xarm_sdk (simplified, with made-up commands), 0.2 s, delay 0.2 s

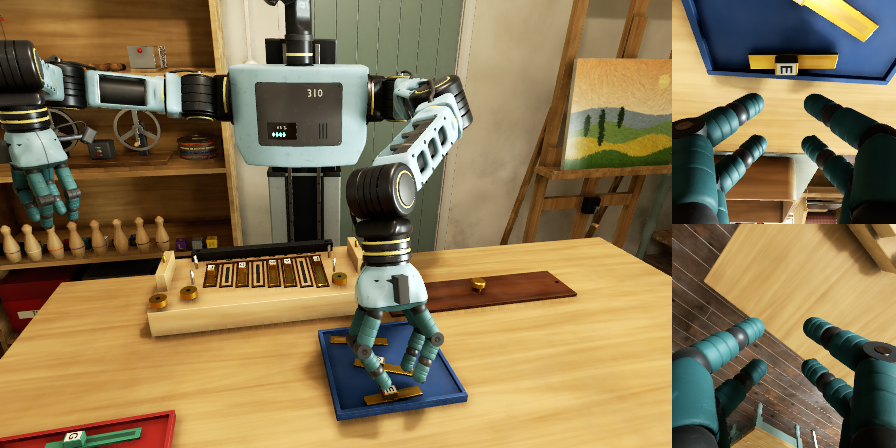R 460 -383 192, 0 0 -100, 62 78 0, 27, tips 19 -22 131, 19 22 131, -19 22 131, -19 -22 131. L 693 138 73, 37 8 -93, -21 98 0, 28, tips 19 22 131, 19 -22 131, -19 -22 131, -19 22 131. Base. Camera 1083 46 442, -92 4 -40, 4 100 1
right.set_servo_cartesian([460.5, -382.6, 191.9, 179.8, -0.1, 141.3])
right.set_gripper_position(208)
right.move_thumb(18.6, -21.7, 131.2)
right.move_index(18.6, 21.8, 131.3)
right.move_middle(-18.6, 22.0, 131.1)
right.move_ring(-18.6, -21.9, 131.4)
left.set_servo_cartesian([692.5, 137.6, 73.4, -180.0, 22.2, -168.1])
left.set_gripper_position(213)
left.move_thumb(18.6, 22.0, 131.1)
left.move_index(18.6, -22.2, 131.4)
left.move_middle(-18.6, -21.7, 131.0)
left.move_ring(-18.6, 22.4, 130.7)
base.move(0.0, 0.0, 0.0)

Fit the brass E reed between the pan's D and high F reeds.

right.set_servo_cartesian([460.6, -382.5, 191.9, 179.8, -0.1, 141.3])
right.set_gripper_position(209)
right.move_thumb(18.6, -21.6, 131.2)
right.move_index(18.6, 22.2, 131.4)
right.move_middle(-18.6, 21.5, 131.2)
right.move_ring(-18.6, -21.8, 131.5)
left.set_servo_cartesian([690.8, 138.9, 48.7, -179.5, 22.0, -167.4])
left.set_gripper_position(214)
left.move_thumb(18.6, 21.6, 131.1)
left.move_index(18.6, -22.3, 131.4)
left.move_middle(-18.6, -21.7, 130.9)
